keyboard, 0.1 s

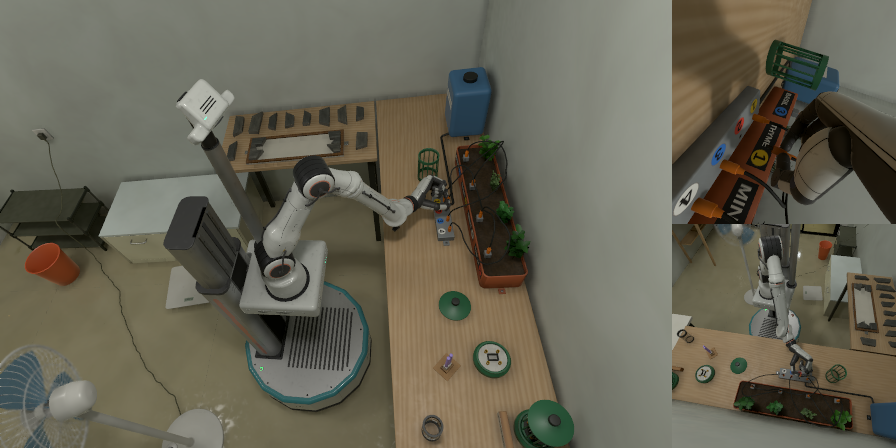R 271 1295 985, 92 38 -1, 2 0 100, 0, tips 25 52 154, 26 77 156, 9 64 89, -14 60 80, -31 59 73. Base. Camera 1402, -12 81 57, 99 14 0

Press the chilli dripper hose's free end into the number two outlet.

> d2 f11 w1
